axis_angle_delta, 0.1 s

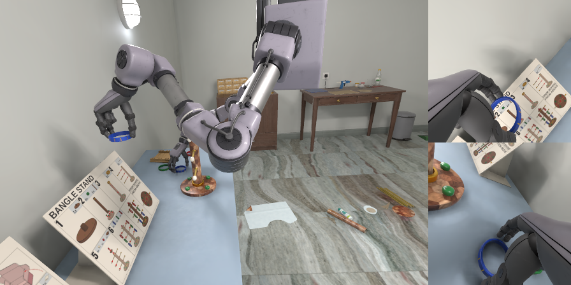R 581 -130 778, -1 0 -100, 50 87 0, 79, tips 15 1 124, 25 94 125, 5 95 125, -11 40 66, -27 38 59. L 481 400 1173, 0 0 -100, -100 0 0, 63, tips 15 -7 124, 24 -84 125, 5 -85 125, -12 -43 56, -28 -40 52. Base. Camera 6 952 1380, 30 -88 -36, -95 -29 -7

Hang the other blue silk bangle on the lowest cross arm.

right position: 0.0 0.0 -0.2; rotation: -0.41 -0.91 -0.02 0.1; gripper: 7.0; thumb: 0.0 0.5 0.0; index: 0.0 -0.5 0.0; middle: 0.0 -0.5 0.0; ring: 0.0 0.0 0.0; little: 0.0 0.0 0.0
left position: 0.0 0.0 0.0; gripper: 4.8; thumb: 0.0 -1.2 0.0; index: 0.0 0.6 0.0; middle: 0.0 0.6 -0.1; ring: 0.0 0.0 0.0; little: 0.0 0.0 0.1
